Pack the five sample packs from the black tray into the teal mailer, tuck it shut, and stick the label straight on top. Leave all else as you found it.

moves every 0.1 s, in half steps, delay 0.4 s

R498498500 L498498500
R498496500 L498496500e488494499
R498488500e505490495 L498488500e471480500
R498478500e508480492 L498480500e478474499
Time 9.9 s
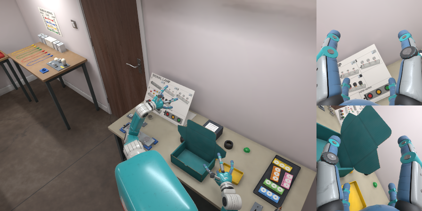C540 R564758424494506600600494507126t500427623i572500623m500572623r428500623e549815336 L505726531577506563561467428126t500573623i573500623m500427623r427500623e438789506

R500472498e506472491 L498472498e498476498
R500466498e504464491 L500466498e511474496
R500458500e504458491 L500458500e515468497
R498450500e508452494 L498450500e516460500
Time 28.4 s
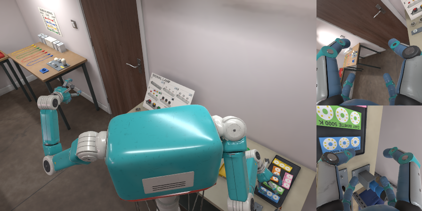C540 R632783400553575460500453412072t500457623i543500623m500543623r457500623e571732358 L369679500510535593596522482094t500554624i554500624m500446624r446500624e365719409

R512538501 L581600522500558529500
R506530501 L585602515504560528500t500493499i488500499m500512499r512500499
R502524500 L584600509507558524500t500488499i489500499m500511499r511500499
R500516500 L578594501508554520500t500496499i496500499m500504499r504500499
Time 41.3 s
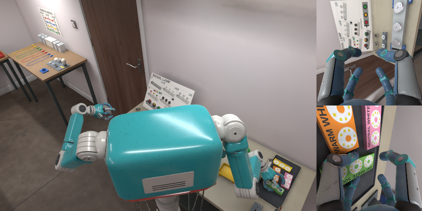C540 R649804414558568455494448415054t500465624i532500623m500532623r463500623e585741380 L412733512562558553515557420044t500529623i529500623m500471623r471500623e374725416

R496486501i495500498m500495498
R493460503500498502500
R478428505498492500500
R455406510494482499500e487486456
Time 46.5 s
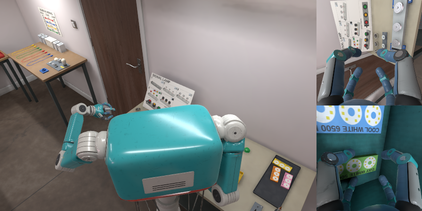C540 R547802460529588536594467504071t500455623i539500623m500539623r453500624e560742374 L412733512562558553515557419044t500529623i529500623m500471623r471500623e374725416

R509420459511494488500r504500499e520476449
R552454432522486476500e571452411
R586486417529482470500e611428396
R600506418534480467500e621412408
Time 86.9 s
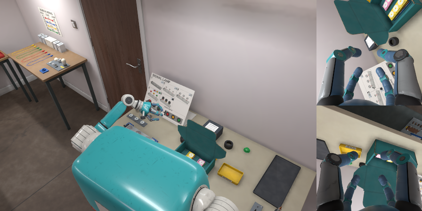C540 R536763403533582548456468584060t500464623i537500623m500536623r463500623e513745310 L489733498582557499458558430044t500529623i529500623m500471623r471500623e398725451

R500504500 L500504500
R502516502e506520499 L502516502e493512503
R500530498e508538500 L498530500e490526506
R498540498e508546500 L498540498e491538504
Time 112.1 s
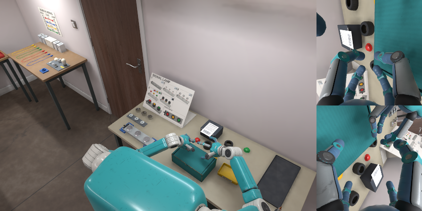C540 R557771460453559565543451576117t500434623i565500624m500564624r435500624e591748353 L535778481555568548514550414028t500521622i520500622m500480622r480500622e439765444

L535510526506498491500
L516504510
hold
hold
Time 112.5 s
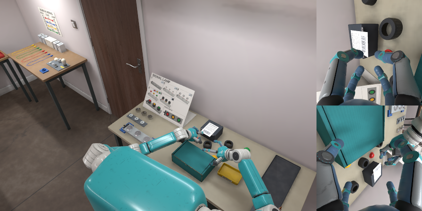C540 R563768451454564561529446579118t500434623i565500623m500565623r434500623e597745346 L551783500562559552518554417034t500523623i524500623m500476623r476500623e450757448

hold
hold
R500498500500496498500t500503500i497500500m500498500r503500500 L504512501
R500500500500494498500t500506501i495500501m500495501r506500501 L512524503500502498500i498500499m500502499r502500499
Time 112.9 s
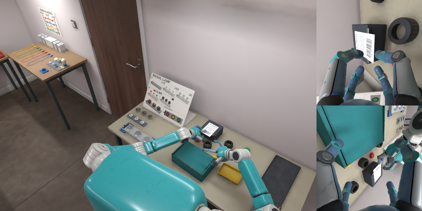C540 R562769451453564561529446579118t500434623i566500623m500565623r434500623e597745347 L556785504564555554521555419034t500524623i524500623m500476623r476500623e455755448

R500502500500494500500t500505500i497500500m500497500r503500500 L517526506t500499500i499500500m500501500r501500500
R500500500500494500500t500504500i496500500m500496500r505500500 L519520508t500497500i497500500m500502500r502500500
R500500500500494500500 L520512513t500497499i495500498m500505498r505500498
R500500500500492500500t500503500i496500500m500497500r504500500 L521504517t500498500i497500500m500503500r503500500
R502500500500492500500i496500500m500496500r504500500 L519500517t500499500i497500499m500503499r503500499
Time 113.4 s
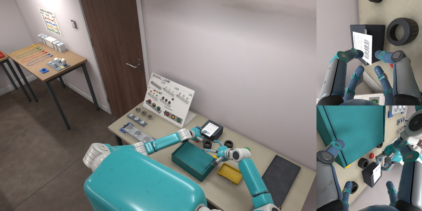C540 R563769451453565560526445580113t500437623i563500623m500563624r437500623e597745347 L557788504565555553520555419034t500524623i524500623m500476623r476500623e457754447

R502500502500494500500t500506500i496500500m500492500r504500500 L514498511t500496499i494500498m500506498r506500498
R500500500500494500500t500503500i496500500m500496500r504500500 L507496506t500496501i496500501m500504501r504500501
R498502500500494500500t500506500i492500500m500496500r505500500 Lt500493501i493500501m500506501r507500501
R498500500500494500500t500507500i496500500m500496500r505500500 Lt500499500i499500500m500501500r501500500
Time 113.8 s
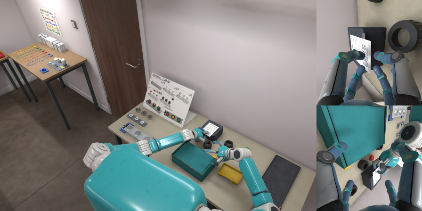C540 R563770451449565557522446581105t500441623i559500623m500559624r442500623e597744348 L562791507565554553520555419027t500521622i520500622m500480622r480500622e464749447

R500502500500494500500t500509500i493500500m500492500r505500500 Lt500494497i491500496m500509496r508500496
R502500500500494500500t500507500m500496500r505500500 Lt500495500i496500500m500504500r504500500
R500500500500494500500t500499500m500496500r505500500 Lt500497501i498500502m500502502r502500502
Rt500498500i496500500m500496500r505500500 Lt500498501i499500502m500501502r501500502
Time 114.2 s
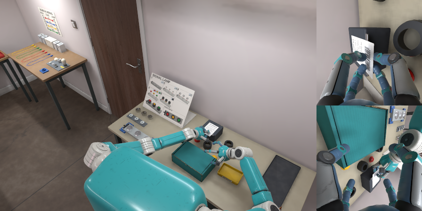C540 R563770452447565555519446582094t500446623i554500623m500554624r447500623e596744350 L564792509565554553520555419019t500517623i515500623m500484623r484500623e467745447

Rt500499500 Lt500496501i496500501m500504501r504500501
Rt500503500 Lt500495500i495500500m500505500r505500500
Rt500502500i496500500m500496500r504500500 Lt500500499i494500500m500501500r506500500
R500498500t500503500i497500500m500497500r503500500 L500496500t500497498i497500498m500504498r504500498
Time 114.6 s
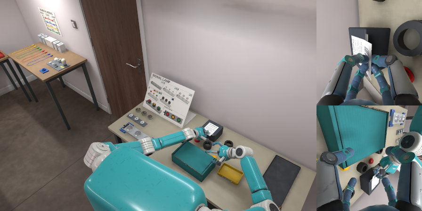C540 R563771452444565552515446583081t500454623i547500623m500548624r452500623e596744351 L564792509565554553520555419009t500511623i510500623m500489622r489500623e467745447

R498500502500498500500t500503500i496500500m500496500r504500500 L502478500t500493496i491500495m500509495r507500495
R493500503500496500500t500507500i491500499m500491499r509500499 L502458502t500489495i486500491m500514492r512500492
R491498504t500501500i499500500m500499500r501500500 L502446502t500489494i485500491m500514492r514500491
R493498505500498500500t500505499i493500499m500493499r507500499 L502446502t500492496i489500493m500510494r510500494
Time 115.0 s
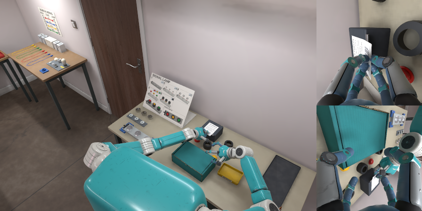C540 R563771452444565552514446583077t500454623i544500623m500544624r456500623e596744351 L564791508565554553520555419006t500510624i509500625m500490624r492500624e467745447

R493500505502496500500t500503500i500500501m500501500r500500501 L504444501m500510494e494488517
R493500505i495500499m500495499r505500499 L504446501
R493500505500498500500t500502500i499500500m500499500r500500501 L493454494502500498500i490500494
R493500505500498498500t500503499i495500499m500495499r505500499 L481462483m500511494
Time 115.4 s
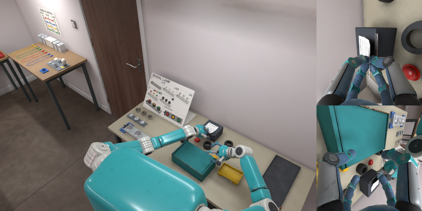C540 R562772453443565551513446583065t500459623i538500623m500538623r462500623e595744353 L564785509565555553520555419002t500508623i507500623m500493623r493500623e466745449

R493500505500496498500t500507499i491500498m500491498r509500498 L463476471503500497500
R493498505500496500500t500504500i496500500m500496500r504500500 L450486458505500495500
R491500504t500503501i499500501m500499501 L436496447505500495500
R491500504500496500500t500501500i499500500m500499500r501500500 L432500440505500495500t500491495i488500493m500513492r512500493
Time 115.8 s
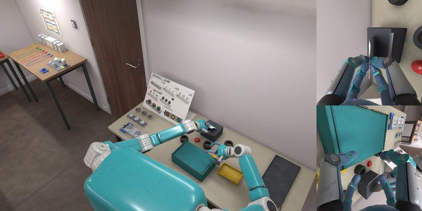C540 R561772454442564550511446583060t500462623i535500623m500535623r465500623e594744354 L565774509565554553520555419001t500508623i507500623m500493623r493500623e464744451

R493500505t500505499i492500498m500492498r508500498 L430502437505500495500t500490494i486500492m500515491r513500492e424558473
R493498505500496500500t500504500i497500500m500496500r503500500 L430502437505500495500r514500492e427550471
R493500505t500503501m500499501 L430500439505500495500e428546465
R493500505500498500500t500503501i499500502m500499502r501500502 L432502436507500495500e432542458
